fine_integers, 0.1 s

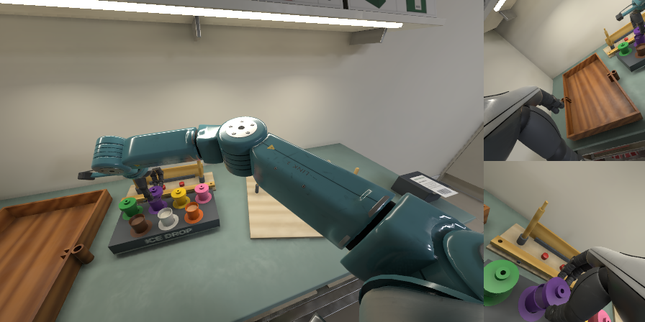R 666 -71 128, -1 0 -100, 81 -59 0, 43, tips 15 15 124, 24 74 125, 6 73 125. L 388 392 315, 0 0 -100, -100 0 0, 96, tips 15 12 123, 21 -106 124, 4 -106 125. Base. Head -38 33. Camera 172 -54 503, 66 -52 -54, -62 -79 0
66612,-7101,12814,27962,14282,-107,4311,1479,1542,12445,2398,7399,12509,620,7306,12526,38845,39157,31509,22206,-22209,-43,9600,1513,1197,12310,2121,-10566,12424,412,-10619,12530,0,0,0,-6635,5754

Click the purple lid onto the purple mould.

66672,-6191,12369,27991,14302,19,2866,1592,2544,12300,2329,6916,12429,618,6854,12421,38849,39100,31528,22199,-22211,-30,9600,1513,1197,12310,2121,-10565,12424,412,-10619,12530,0,-3,0,-6634,5754
